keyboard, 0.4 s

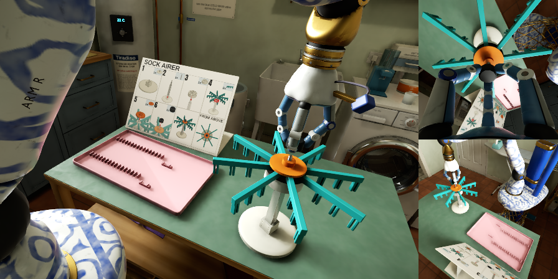R 189 236 396, 0 100 0, -100 0 -1, 27, tips 0 -22 146, 19 10 146, -18 10 146. Camera 514, 4 53 85, 100 -8 0

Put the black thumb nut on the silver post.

> d1 f6 s1 x15
